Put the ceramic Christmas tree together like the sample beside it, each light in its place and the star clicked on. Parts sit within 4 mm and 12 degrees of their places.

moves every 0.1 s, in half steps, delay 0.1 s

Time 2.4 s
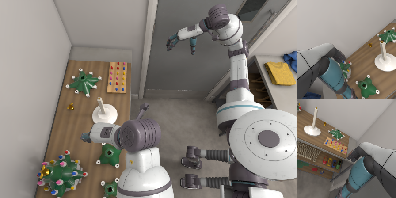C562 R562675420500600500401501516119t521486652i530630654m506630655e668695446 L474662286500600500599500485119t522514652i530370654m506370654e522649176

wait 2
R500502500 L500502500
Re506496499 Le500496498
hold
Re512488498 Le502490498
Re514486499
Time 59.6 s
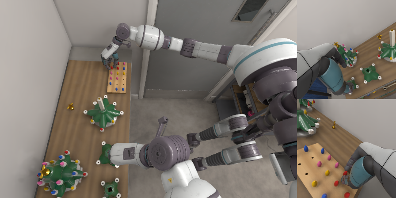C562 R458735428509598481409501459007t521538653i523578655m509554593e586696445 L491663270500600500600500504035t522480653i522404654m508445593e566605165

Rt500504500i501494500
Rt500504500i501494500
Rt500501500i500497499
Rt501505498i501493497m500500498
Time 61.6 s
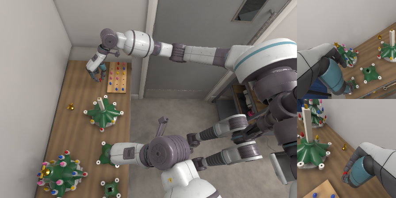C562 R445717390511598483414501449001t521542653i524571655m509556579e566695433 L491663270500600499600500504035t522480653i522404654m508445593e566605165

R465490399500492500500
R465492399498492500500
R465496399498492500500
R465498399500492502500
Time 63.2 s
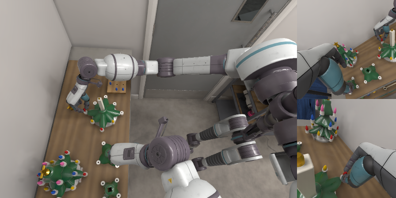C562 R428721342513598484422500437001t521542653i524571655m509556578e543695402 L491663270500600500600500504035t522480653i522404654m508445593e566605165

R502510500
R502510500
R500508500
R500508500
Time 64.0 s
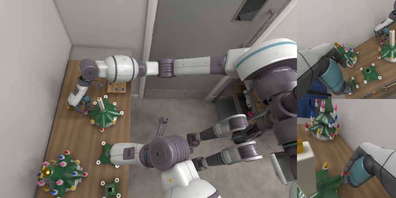C562 R429725342514598484422500437001t522542653i524571655m509556578e544696402 L491663270500600500600500504035t522480653i522404654m508445593e566605165

R500504500
hold
hold
Rt501508498i501493498
Rt500503499i500498499
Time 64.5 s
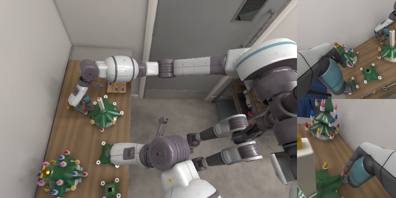C562 R429726342513598484422500437001t522542653i524571655m509556578e544697402 L491663270500600500600500504035t522480653i522404654m508445593e566605165

Rt500499500i500501500
hold
Rt500499500
Rt500499500i500501500
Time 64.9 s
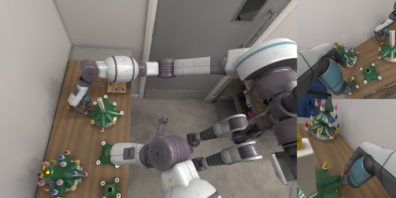C562 R429725342513598484422500437003t522541653i524573655m509556578e544697402 L491663270500600500600500504035t522480653i522404654m508445593e566605165

Rt501497500i500503500
Rt501496500
Rt500498500i499503500m500499502
Ri499503500m500496505
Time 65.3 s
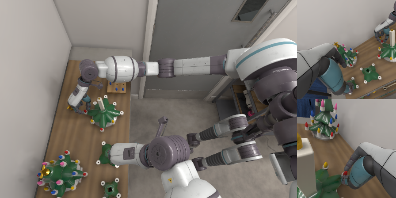C562 R429726342513598484422500437008t522537653i524575655m509556578e544697402 L491663270500600500600500504035t522480653i522404654m508445593e566605165

R500496500t499501500m500496507
R500474500m500500508
R502450506m500501506
R516446535500502500500
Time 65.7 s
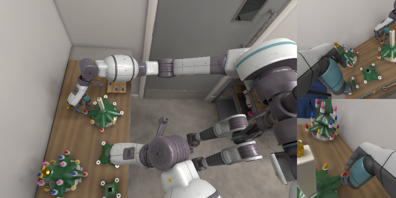C562 R429724342514598484422501437007t521538653i523578655m509553586e544696402 L491663270500600500600500504035t522480653i522404654m508445593e566605165

R533460568500506500500m500500503
R544478593500508500500m500500503
R547488601498508498500
R547498603498508498500m499501502
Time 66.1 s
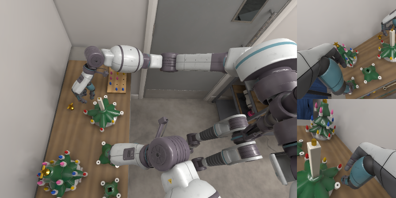C562 R435714357512598484420500441007t521538653i523578655m509553591e549695412 L491663270500600500600500504035t522480653i522404654m508445593e566605165

R545502601500508498500
R545504601500508500500
R547506601500508500500m500500501
R549510604500508498500
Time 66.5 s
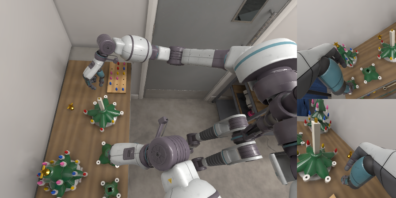C562 R444714376511598483416500445008t521538653i523578655m508554592e562696427 L491663270500600500600500504035t522480653i522404654m508445593e566605165

R547510603500508498500
R547510603500508498500
R547512601500508498500
R545514599500508500500
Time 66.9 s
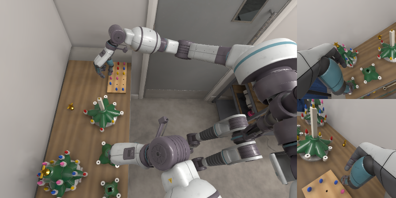C562 R455717401510598482413500451008t521538653i523578655m508554593e576695440 L491663270499600500600501503035t522480653i522404654m508445593e566605165

R545518599500508500500e564496538
R544524595500508498500
R540528587500508498500
R528536562500506500500
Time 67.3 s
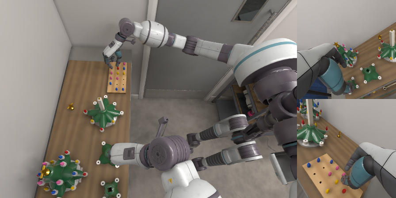C562 R465721422509598481410500457008t521538653i523578655m508554593e589694449 L491663270499600500600501504035t522480653i522404654m508445593e566605165

R516538535500504500500
R505526512
R500510502
hold
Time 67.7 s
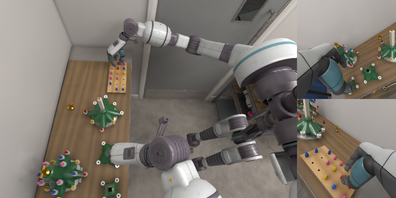C562 R468727429508598480409499459008t521538653i523578655m508554593e596695451 L491663270499600500600501504035t522480653i522404654m508445593e566605165

hold
R502518500502500498500
R504534500
R502540498
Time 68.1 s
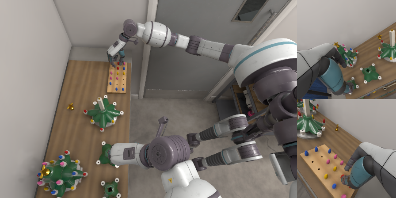C562 R468730429509598481409501459008t521538653i523578655m508554593e596695451 L491663270499600500600501504035t522480653i522404654m508445593e566605165

R500532500
R500518500
R500506500
hold
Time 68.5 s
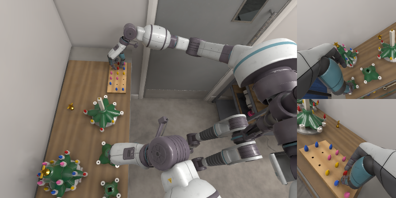C562 R468735429509598481409501459008t521538653i523578655m508554593e597697450 L491663270500600500600500504035t522480653i522404654m508445593e566605165

hold
Rt500501500i500498500
Rt500504500i501495500
Rt500504500i501495500
Rt500504500i501494500
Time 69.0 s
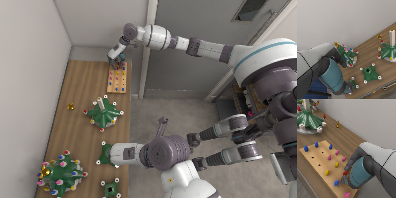C562 R468735429509598481409501459007t521539653i523577655m508554593e597697450 L491663270500600500600500504035t522480653i522404654m508445593e566605165

Rt500504500i500495500
Rt500501500i500498499
Rt501505498i501494497m500500498
Rt501509497i502490496m500499496
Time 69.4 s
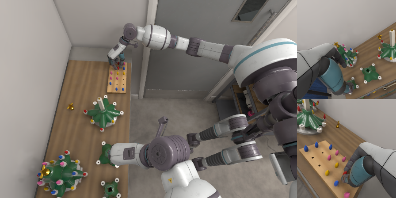C562 R468735428509598481409501459001t521542654i524572656m508554593e597697450 L491663270500600500600501504035t522480653i522404654m508445593e566605165

R500498500t501511497i502490497
R500484500m500500496
R500470500m500500496
R500456494m500500496
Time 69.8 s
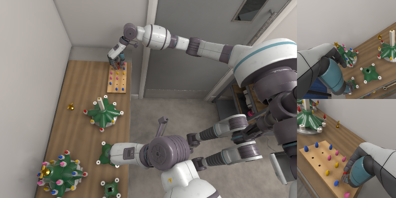C562 R468735429509598481409501459000t521543653i525571655m508553589e597697450 L491663270500600500600500504035t522480653i522404654m508445593e566605165

R501448482500498500500m500500496
R503448450500492500500
R508456416500488500500m501500496
R509468396500488498500
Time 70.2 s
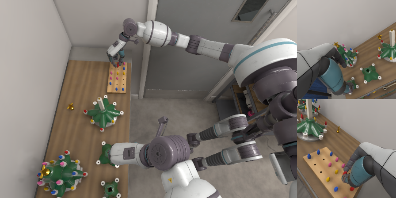C562 R468725426509598482409501458000t521543653i525571655m508554584e595694451 L491663270500600500600501504035t522480653i522404654m508445593e566605165

R509478390500488498500m500500497
R511486389498488500500t502510497m500501498
R514492387498488500500
R513494389498488500500m500502498e476526466
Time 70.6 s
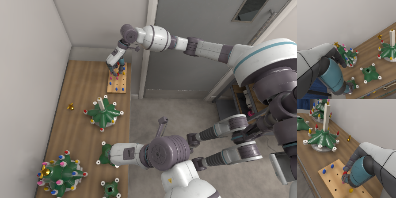C562 R471718401511598483414501449000t521543653i525571655m509554580e591696448 L491663270500600500600500504035t522480653i522404654m508445593e566605165

R513496389498488500500e474528464
R516498387498488500500e472526462
R515500389500488500500
R515500389500490500500
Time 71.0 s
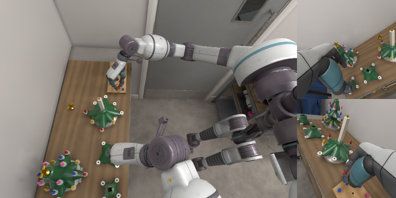C562 R474718377513598484419501442000t521543653i525571655m509556578e586702441 L491663270500600500600500504035t522480653i522404654m508445593e566605165

R517504389498492500500
R517504395
R516506407
R513512429
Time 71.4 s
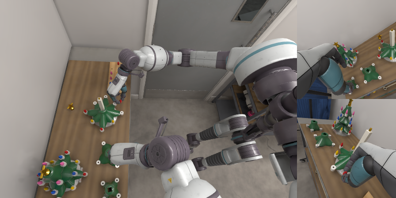C562 R478718354514598485422501437000t521543653i525571655m509556578e580706432 L491663270500600500600500504035t522480653i522404654m508445593e566605165

R509516455
R503512478
hold
hold
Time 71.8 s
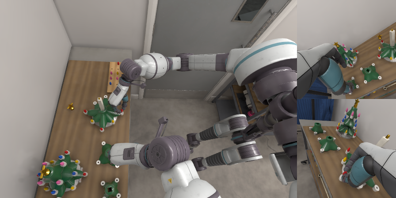C562 R480720342514598484422501437000t521543653i525571655m509556578e579710427 L491663270500600500600500504035t522480653i522404654m508445593e566605165

hold
hold
R502502502
R502506504
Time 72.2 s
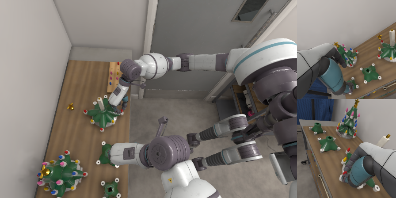C562 R480720342514598484422501437000t521543653i525571655m509556578e579710427 L491663270500600500600501504035t522480653i522404654m508445593e566605165

R502510502
R500510500
R500510500
R500510500
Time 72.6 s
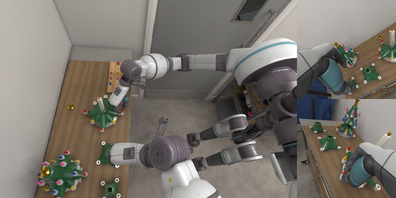C562 R480722343514598484422501437000t521543653i525571655m509556578e580710427 L491663270500600500600500504035t522480653i522404654m508445593e566605165

R502510500
R502510500
R500510500
R500510500
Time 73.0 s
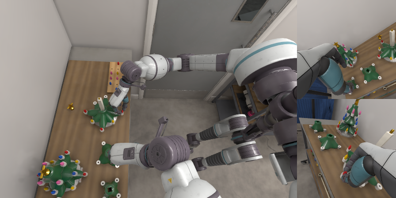C562 R481724343514598484422501437000t521543653i525572655m509556578e581711427 L491663270500600500600500504035t522480653i522404654m508445593e566605165

R500506500
hold
hold
hold
Rt501505499i500495499
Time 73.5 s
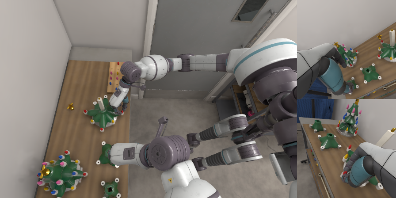C562 R481725343514598484422501437000t521543653i525572655m509556578e581711427 L491663270500600500600500504035t522480653i522404654m508445593e566605165

Rt500499500i500499500
Ri500500499
Rt500499500i500500499
Rt500499500i500501500
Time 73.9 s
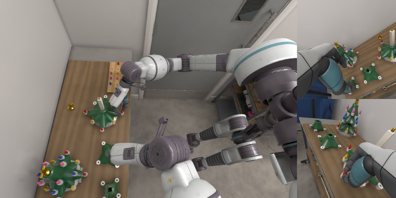C562 R481725343514598484422501437002t521542653i524573655m509556578e581711427 L491663270500600500600500504035t522480653i522404654m508445593e566605165

Ri500501500
Rt500497500i500503500
Ri500503500
Ri500503500m500500502
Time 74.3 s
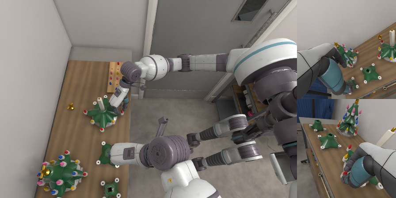C562 R481726343514598484422501437005t521540653i524574655m509556578e581711427 L491663270500600500600500504035t522480653i522404654m508445593e566605165

Ri499502500m500499507
R500488500m500498509
R500464500m500499509e486494497
R497448518m500500506
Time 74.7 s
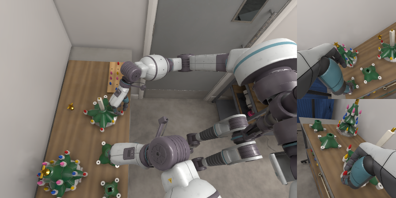C562 R481725343514598484422501437007t521538653i524578655m509555585e581711427 L491663270500600500600500504035t522480653i522404654m508445593e566605165

R493450548m500499504
R487464577m499500503
R484482595
R483496603
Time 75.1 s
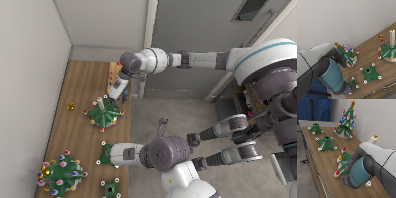C562 R479715352513598484422501437007t521538653i524578655m509554591e579706432 L491663269499600500600501504035t522480653i522404654m508445593e566605165

R483500605m500500501
R485504605e522480534
R485508605
R483510603
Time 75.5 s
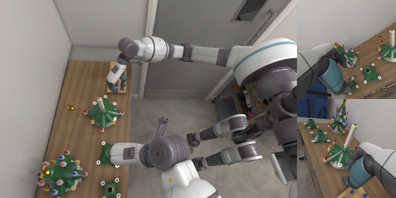C562 R475714374514598484422500437007t521538653i524578655m508554593e584701441 L491663270499600500600501504035t522480653i522404654m508445593e566605165

R483510605
R483514603
R483518603
R483520599
